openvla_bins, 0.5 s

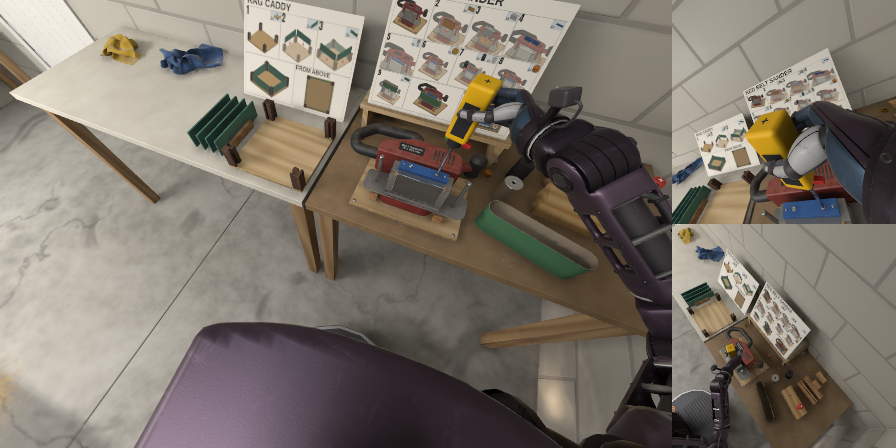R 235 -205 439, -72 -34 60, 63 -69 37, 36, tips 13 12 105, 18 61 105, 3 61 105, -10 62 102, -23 66 92. Base. Head 19 61. Camera 626, 0 -48 -88

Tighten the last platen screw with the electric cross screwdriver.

128 128 128 128 128 128 68 128 127 128 128 129 128 128 129 129 128 128 128 128 128 128 128 128 128 128 128
